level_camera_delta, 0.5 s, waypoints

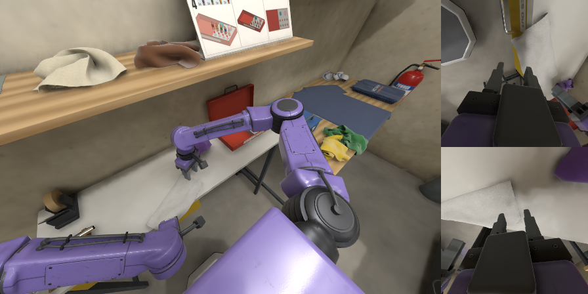R -129 557 348, -2 100 -4, 49 5 87, 40. L -158 577 131, -17 89 41, -31 -45 84, 45. Base. Head -38 48. Camera 617, 0 74 67, 100 0 0

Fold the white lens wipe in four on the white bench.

R491518493498493501500 L508511505517466508500 B500500500
